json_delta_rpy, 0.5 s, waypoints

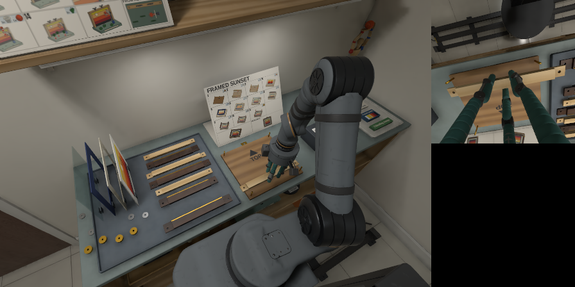R 311 -270 82, 0 1 -100, -53 85 1, 38. Base. Head -26 50. Camera 11 135 827, 57 -28 -77, -43 -90 0

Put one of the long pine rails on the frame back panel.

{"arm": {"position": {"x": -5.3, "y": -29.9, "z": -5.2}, "rotation": {"roll": -0.6, "pitch": -0.1, "yaw": -0.1}, "grip": 0.22}, "base": {"forward": 0.0, "left": 0.1, "turn_left": 0.0}, "head": {"pan": 0.1, "tilt": 0.0}}
